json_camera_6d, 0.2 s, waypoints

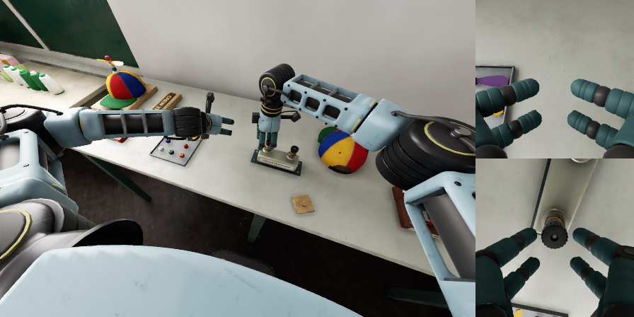R 97 -61 573, 0 58 81, -1 81 -58, 36, tips 19 -26 131, 19 27 131, -19 26 131, -19 -25 131. L -70 -131 605, 24 -19 95, 95 25 -19, 26, tips 19 21 109, 19 -21 109, -19 -21 109, -19 21 109. Base. Head 17 54. Camera 542, 0 -58 -81
{"right": {"position": [0.097, -0.061, 0.573], "rotation": [1.000, 0.006, -0.003, -0.007, 0.814, -0.581], "gripper": 0.036, "thumb": [0.019, -0.026, 0.131], "index": [0.019, 0.027, 0.131], "middle": [-0.019, 0.026, 0.131], "ring": [-0.019, -0.025, 0.131]}, "left": {"position": [-0.070, -0.131, 0.605], "rotation": [0.205, -0.948, -0.245, 0.949, 0.254, -0.187], "gripper": 0.026, "thumb": [0.019, 0.021, 0.109], "index": [0.019, -0.021, 0.109], "middle": [-0.019, -0.021, 0.109], "ring": [-0.019, 0.021, 0.109]}, "base": [0.000, 0.000, 0.000], "head": [0.301, 0.948]}

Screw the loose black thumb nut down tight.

{"right": {"position": [0.101, -0.051, 0.567], "rotation": [0.792, -0.496, 0.355, 0.610, 0.644, -0.461], "gripper": 0.037, "thumb": [0.019, -0.026, 0.131], "index": [0.019, 0.027, 0.131], "middle": [-0.019, 0.026, 0.131], "ring": [-0.019, -0.025, 0.131]}, "left": {"position": [-0.070, -0.131, 0.604], "rotation": [0.206, -0.948, -0.245, 0.949, 0.254, -0.187], "gripper": 0.027, "thumb": [0.019, 0.021, 0.109], "index": [0.019, -0.022, 0.110], "middle": [-0.019, -0.020, 0.109], "ring": [-0.019, 0.020, 0.109]}, "base": [0.000, 0.000, 0.000], "head": [0.299, 0.945]}
